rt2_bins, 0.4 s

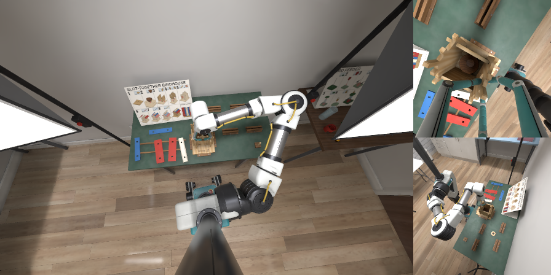R 415 -59 170, -4 -1 -100, -99 12 4, 12, tips 0 -7 199, 12 9 200, -12 9 199. Base. Camera 101 -18 996, 35 -7 -93, -21 -98 0

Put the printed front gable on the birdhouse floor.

0 128 128 120 128 128 128 233 128 128 128 128 128 128 128 128 128 128 128 128
